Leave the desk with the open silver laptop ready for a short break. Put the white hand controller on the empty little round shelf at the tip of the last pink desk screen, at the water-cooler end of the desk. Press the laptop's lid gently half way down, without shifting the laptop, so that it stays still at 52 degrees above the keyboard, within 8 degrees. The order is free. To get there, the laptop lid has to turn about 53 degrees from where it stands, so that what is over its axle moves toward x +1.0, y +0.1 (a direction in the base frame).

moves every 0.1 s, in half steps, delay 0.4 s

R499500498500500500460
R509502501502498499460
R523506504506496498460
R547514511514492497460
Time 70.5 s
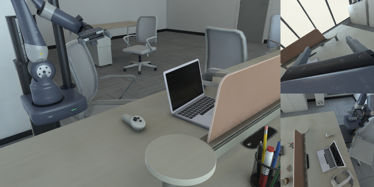C524 R452545494544508411411519458110e369489508

R572524516523486494460
R587530521527482492460
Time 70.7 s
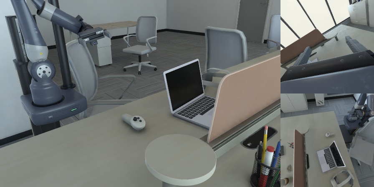C524 R453545494545508411412519457099e369489508

R588532525530480493460
R587534528533480497460
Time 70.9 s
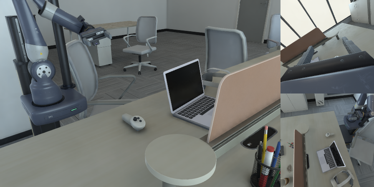C524 R457546495547512413413522456081e371488510

R585534529533480497460
R583534529533482498460
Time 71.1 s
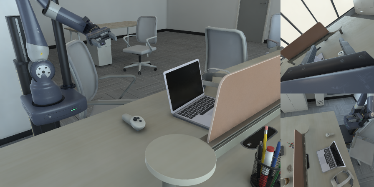C524 R467550497553519417417530453063e375488512

R581536530534482500464
R581536528535484502500
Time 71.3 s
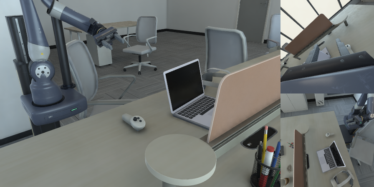C524 R477554500559528424421537452045e379489514

R581538528536484504500
R583542529534484507500
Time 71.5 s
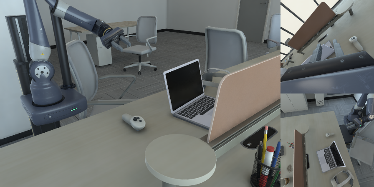C524 R486558504564537432424543452027e383489515

R583544529533486509500
R584544527532488512500
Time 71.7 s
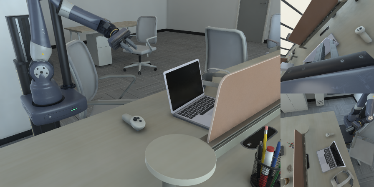C524 R495562507567545441426549454009e388490516

R587546523533488514500
R592550518531488514500
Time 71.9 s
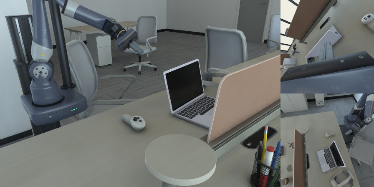C524 R505567510569554451427553457000e394491517

R592550513527490516500
R583548506523494515500
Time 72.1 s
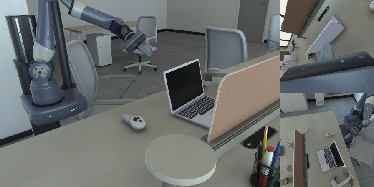C524 R514572514568563461426555460000e402493518

R573544497519494512500
R554532491512496509500
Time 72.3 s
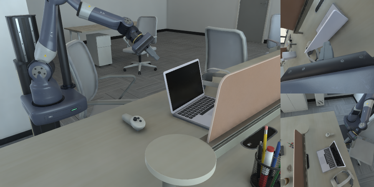C524 R524578516565570472425555464000e411497518

R535518491506498504500
R517508494
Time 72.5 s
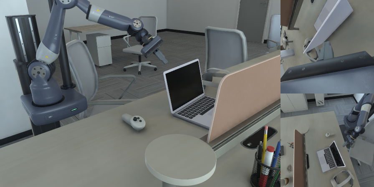C524 R534584517561576480422553467000e421502517

hold
hold
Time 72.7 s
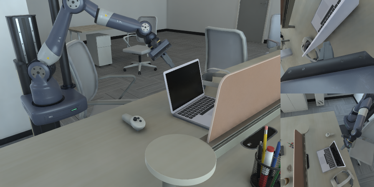C524 R540588516559580484421552468000e428506516

R498498501
hold
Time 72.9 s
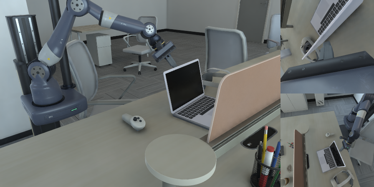C524 R543589515558580485420552469000e430508516

hold
R496496499
hold
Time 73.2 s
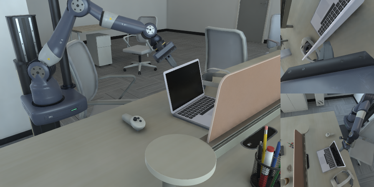C524 R543589515558580485421552469000e430508516

R498498501
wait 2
R501496496
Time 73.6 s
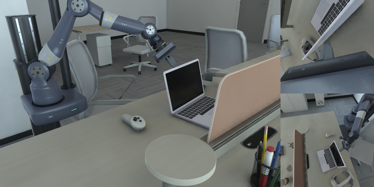C524 R543589515558580485421552468000e430508516

R505494492
R512490485500498500500
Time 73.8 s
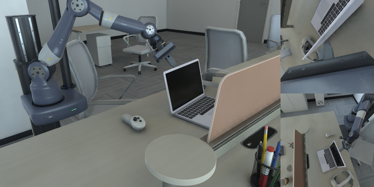C524 R543589515558580485421552468000e430508516

R518486479
R524486472500496500500
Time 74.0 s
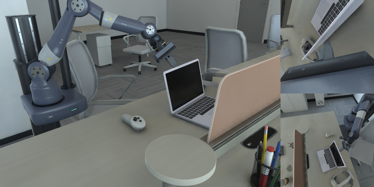C524 R543589515558580485421552468000e430508516

R532484465
R537484461499496498500
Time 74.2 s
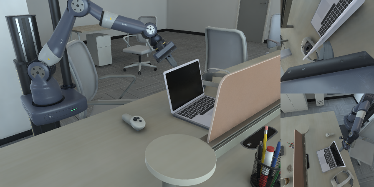C524 R544588514558580486421552468000e431509515

R537488461499496498500
R537492461499496498500
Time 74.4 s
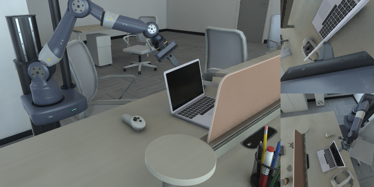C524 R546587512558580486421552467000e432510514

R536496459499496498500
R538500458499496498500
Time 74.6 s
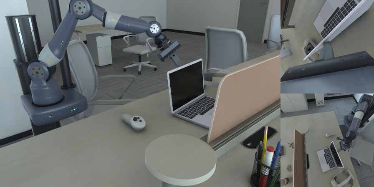C524 R550586508558580487421552466000e435512512

R537504461500496500500
R536508464500496500500
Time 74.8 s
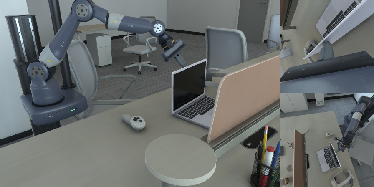C524 R555585504559580489422552465000e438515510

R537510461
R533516462497496499500
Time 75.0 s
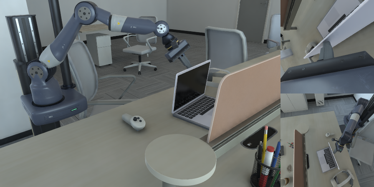C524 R559585500559580490423552463000e442519507

R531518467
R526518473500496500500
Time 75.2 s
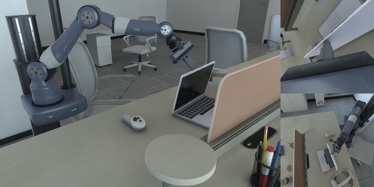C524 R563586495559580491423552462000e445524505

R521516477
R513510484
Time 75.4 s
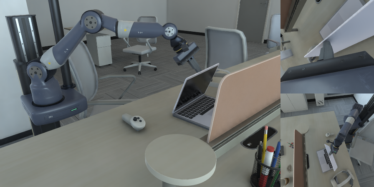C524 R568588491559580491424552461000e449529503

R507504491
hold
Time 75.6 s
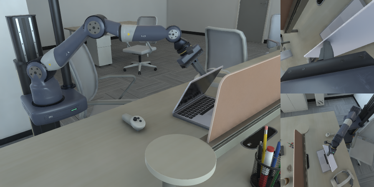C524 R571590488559580492425552459000e452534501

hold
hold
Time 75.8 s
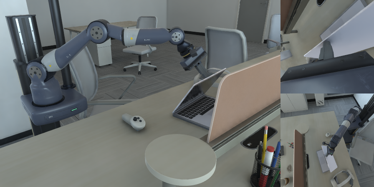C524 R573592486559580493425552459000e454538500

hold
hold
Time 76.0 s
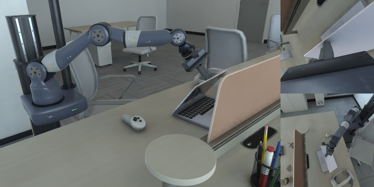C524 R574592485559580493425552459000e455539500

hold
hold
R488494502500498500540
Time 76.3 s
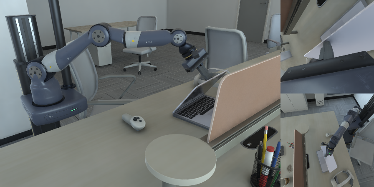C524 R574592485559580493425552459000e454539500

R476490505499498498540
R453486505496500499540
R434488505490500502540
R416492503485498501540
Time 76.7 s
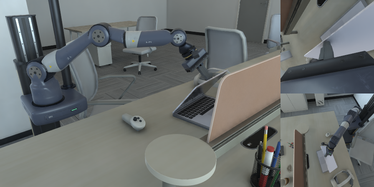C524 R573592485559580493425552458002e454537500

R406498498484498502540
R399504492482500502538
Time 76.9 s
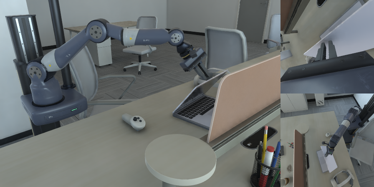C524 R569591485560580492425552458020e450530500

R400512488481500505500
R398518484479500506500
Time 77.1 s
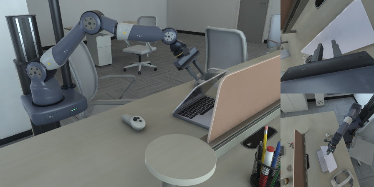C524 R560590486560579488426549455038e443521502

R401522481479500508500
R405526479479500508500
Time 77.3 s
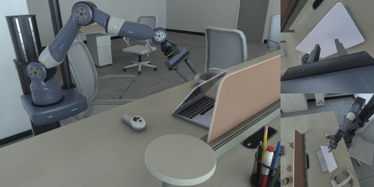C524 R550590485560578483426546451056e435513503

R405528479478500510500
R405530479479500512500
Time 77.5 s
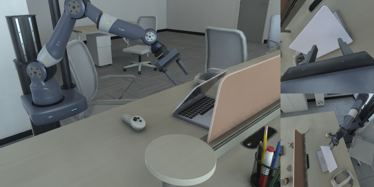C524 R538592483558578476425540447074e428507505

R404532478479500512500
R406536477481502511500
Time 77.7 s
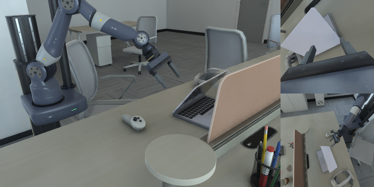C524 R528595480556577470424534444076e423503505

R409538478481502513500
R409540478482500515500
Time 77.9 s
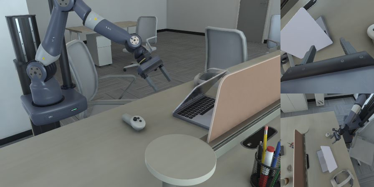C524 R518598478553577464423526441076e419500506

R411540479485500512500
R419540483487502511500
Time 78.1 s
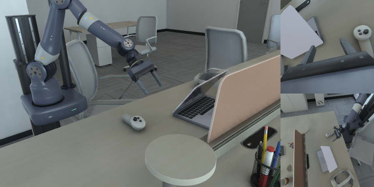C524 R507602476550576458422518440076e415499506

R431536487491502510500
R452526492
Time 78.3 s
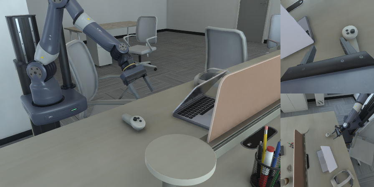C524 R497606473546575453421510439076e414498506

R470516494499500503500
R487508498
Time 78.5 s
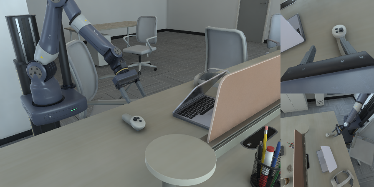C524 R488611471543574449421504439076e413497506

R496502499
hold
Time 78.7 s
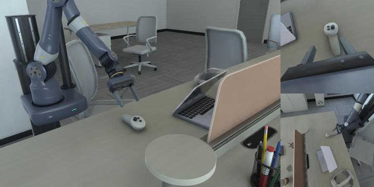C524 R483614470541574447421501439076e413498506

hold
hold
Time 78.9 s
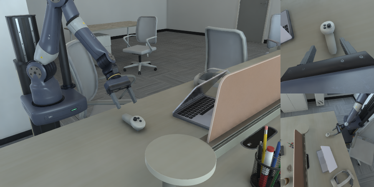C524 R481615470541575447421500439076e413498506

hold
R499500498
hold
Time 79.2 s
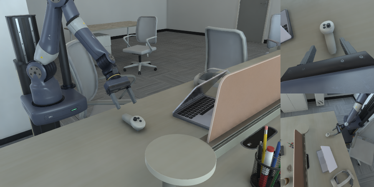C524 R481615470541575447421500439076e413498506

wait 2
R501508496
R504516488
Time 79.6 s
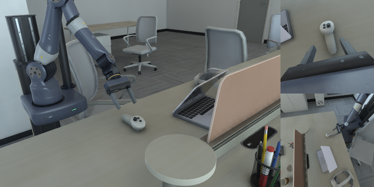C524 R481615470541575447421500439076e413498506

R508528480
R510536475
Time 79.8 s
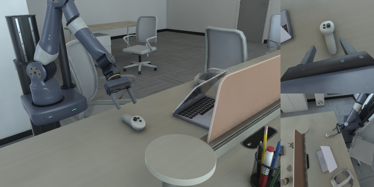C524 R481615470541575447421500439076e413498506

R511540472
R511538472
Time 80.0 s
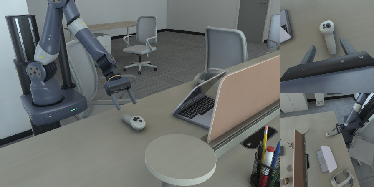C524 R482617468541575447421500439076e416499505

R513534476
R511528479
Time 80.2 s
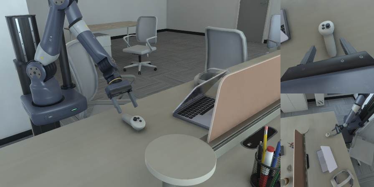C524 R483621466541575447421500439076e420501503

R508516486
R504508492
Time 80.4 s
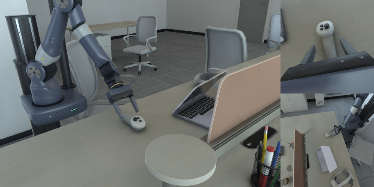C524 R485625463541575447421500439076e424504500

hold
hold
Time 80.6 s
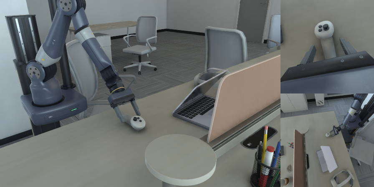C524 R486629460541575447421500439076e428507498

hold
hold
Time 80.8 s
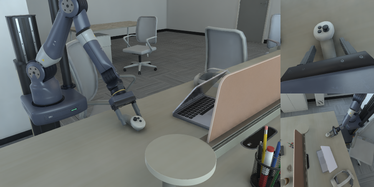C524 R487630460541575447421500439076e429508498

R498500501500500500460
R498500501500500500460
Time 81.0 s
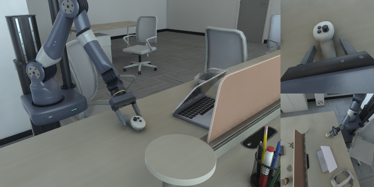C524 R487630459541575447421500439076e429508498

R497498499500500500460
R497498499500500500460
R497498499500500500460
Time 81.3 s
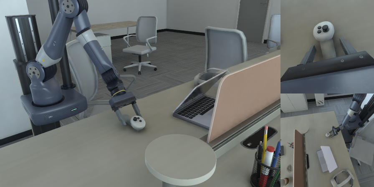C524 R487630459541575447421500439074e429508498

R500500500500500500460
R500500500500500500462
